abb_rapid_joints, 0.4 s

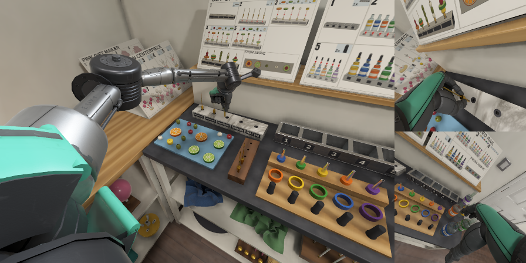R joints 72 56 -41 132 61 -103 58, 441 -176 282, 0 0 -100, 100 0 0, 96, tips 15 -12 123, 21 106 124, 4 106 125, -13 107 122, -28 104 102. L joints 99 47 -108 70 58 -67 93, 656 403 92, 7 -4 -100, -54 -84 -1, 0, tips 16 -37 125, 16 -60 125, 7 -44 66, -10 -42 59, -22 -40 53. Torso joints 236. Base. Head 41 35. Camera 125 58 515, 53 53 -66, 65 -76 -9
T_ROB_R: MoveAbsJ [71.5,56.0,-41.3,132.0,61.2,-103.0,58.3], vmax, fine, tool0;
T_ROB_R: g_MoveTo 96.0;
T_ROB_R: Set_thumb [14.9,-12.0,123.1];
T_ROB_R: Set_index [21.1,105.6,124.2];
T_ROB_R: Set_middle [3.9,106.3,125.3];
T_ROB_R: Set_ring [-12.6,106.7,121.6];
T_ROB_R: Set_little [-28.2,104.4,102.2];
T_ROB_L: MoveAbsJ [99.1,47.4,-107.9,69.7,57.8,-67.3,93.5], vmax, fine, tool0;
T_ROB_L: g_MoveTo 0.0;
T_ROB_L: Set_thumb [15.9,-36.7,124.5];
T_ROB_L: Set_index [15.8,-59.6,125.1];
T_ROB_L: Set_middle [6.5,-43.8,66.4];
T_ROB_L: Set_ring [-10.3,-41.6,59.2];
T_ROB_L: Set_little [-21.6,-40.5,53.5];
Set_torso [235.6];
Set_base [0.0,0.0,0.0];
Set_head [40.8,35.4];

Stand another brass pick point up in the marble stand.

T_ROB_L: MoveAbsJ [98.8,46.5,-107.7,68.6,58.0,-67.2,93.2], vmax, fine, tool0;
T_ROB_L: Set_thumb [14.9,-41.7,122.5];
T_ROB_L: Set_index [16.7,-53.8,123.5];
T_ROB_L: Set_middle [6.4,-43.7,66.2];
T_ROB_L: Set_ring [-10.0,-41.4,59.1];
T_ROB_L: Set_little [-21.2,-40.4,53.4];
Set_base [0.0,0.1,0.0];
